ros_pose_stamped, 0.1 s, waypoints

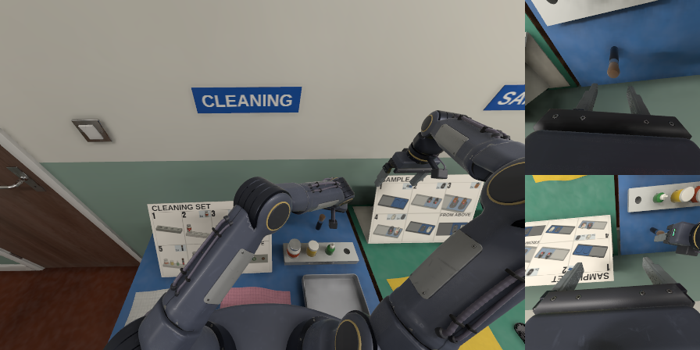R 484 -460 322, 8 0 -100, 0 100 0, 110. L 509 -269 138, 36 -10 -93, 27 96 0, 54. Base. Camera 55 -5 805, 70 -2 -71, -2 -100 0
right_pose: {position: {x: 0.4837, y: -0.4604, z: 0.3223}, orientation: {x: -0.002, y: 0.999, z: 0.000, w: 0.041}}
right_gripper: {position: 0.1100}
left_pose: {position: {x: 0.5090, y: -0.2685, z: 0.1380}, orientation: {x: 0.132, y: 0.973, z: -0.026, w: 0.186}}
left_gripper: {position: 0.0535}
base: {forward: 0.0000, left: 0.0000, turn_left: 0.000}

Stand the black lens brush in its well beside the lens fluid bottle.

right_pose: {position: {x: 0.4833, y: -0.4601, z: 0.3228}, orientation: {x: -0.002, y: 0.999, z: 0.000, w: 0.041}}
left_pose: {position: {x: 0.5080, y: -0.2686, z: 0.1250}, orientation: {x: 0.133, y: 0.974, z: -0.024, w: 0.181}}
base: {forward: 0.0006, left: 0.0001, turn_left: 0.000}
